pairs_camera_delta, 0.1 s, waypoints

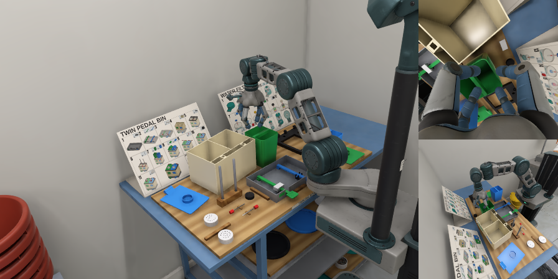R 195 -77 1610, 10 87 48, 61 -43 66, 52, tips 0 -35 157, 35 0 157, 0 35 157, -35 0 157. Base. Camera 926, -10 -87 -48

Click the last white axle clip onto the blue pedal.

position x=-17 y=-6 z=+15 rotation rx=+1.5 ry=+14.2 rz=+8.3 grip=+1 thumb thumb_x=+0 thumb_y=+1 thumb_z=+0 index index_x=+0 index_y=+0 index_z=+0 middle middle_x=+0 middle_y=-1 middle_z=+0 ring ring_x=+0 ring_y=+0 ring_z=+0 | base forward=+0 left=+0 turn_left=+0.0
